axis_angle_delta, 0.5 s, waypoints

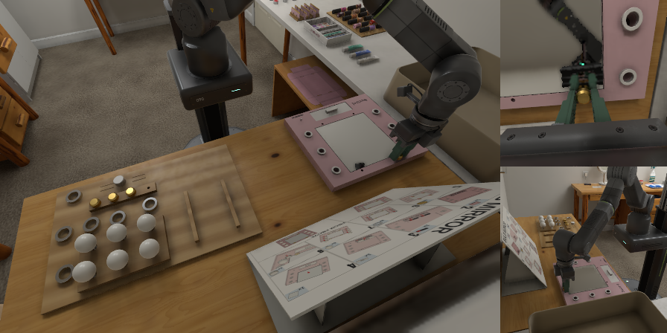R 621 377 42, 0 0 -100, -1 100 0, 22. Base. Camera 858 -136 553, -56 19 -81, 36 93 -3

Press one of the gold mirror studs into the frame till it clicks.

position: -0.1 0.0 -0.9; rotation: -0.53 0.84 -0.08 0.2; gripper: 0.0
base: 0.0 0.0 0.0
